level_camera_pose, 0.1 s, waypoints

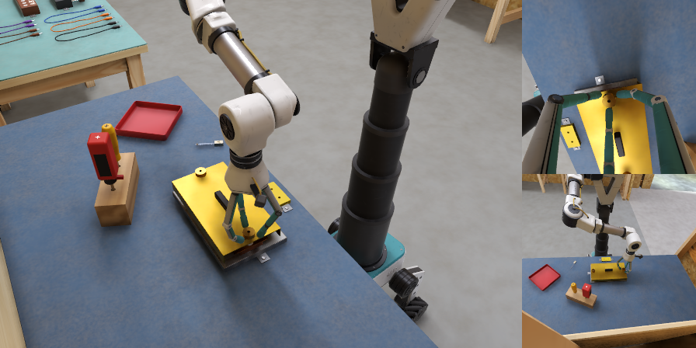R -29 738 641, 0 100 0, -98 0 18, 34, tips 0 -23 200, 20 12 200, -20 12 199. Base. Camera 808, 0 67 75, 100 0 0
R493685410500600500402500518034t500500500i500500500m500500500 B500500500

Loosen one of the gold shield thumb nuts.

R493685410500600500404500528033i499500500m500500501 B500499500
